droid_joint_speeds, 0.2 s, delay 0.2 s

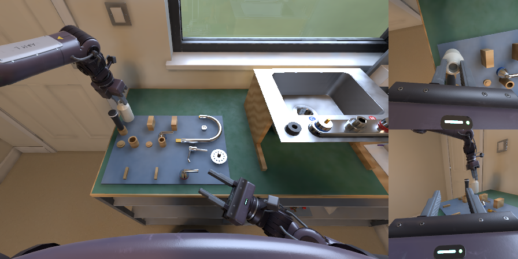R joints -25 65 -44 129 14 34 23, 290 -38 184, 46 87 19, 88 -47 0, 50. L joints 103 37 -121 63 -62 17 105, 653 313 148, 20 -6 -98, -27 -96 0, 25. Torso joints 764. Base. Head 0 53. Camera 130 0 646, 60 0 -80, 0 -100 0

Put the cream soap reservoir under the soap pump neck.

[0.00, 0.00, 0.00, -0.01, 0.00, 0.00, 0.01, 0.55, 0.14, 0.21, 0.17, 0.90, -0.15, -0.31, 0.39, 1.00, 0.000, 0.000, 0.000, 0.00, 0.00, 0.00]
